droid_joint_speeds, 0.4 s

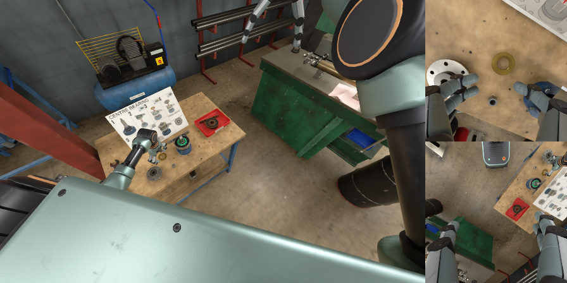R joints 113 -19 4 8 -115 -69, 621 -28 674, 0 0 -100, 0 100 0, 126, tips 0 -75 146, 12 74 147, -12 74 147. L joints 2 26 80 22 -80 164, 432 429 70, 5 7 -100, 98 -21 3, 55, tips 0 37 135, 12 -36 136, -12 -36 136. Torso joints 929. Base. Camera 121 20 857, 53 13 -84, 24 -97 0

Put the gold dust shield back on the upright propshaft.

[0.07, 0.00, -0.11, 0.02, 0.05, 0.00, 0.00, 0.000, 0.000, 0.000, 0.000, 0.000, 0.000, 0.000, 0.000, 0.000, 0.40, -0.04, -0.74, 0.08, 0.17, 0.12, 0.56, 0.000, 0.000, 0.000, 0.000, 0.000, 0.000, 0.000, 0.000, 0.000, 0.000, 0.000, 0.000, 0.000]
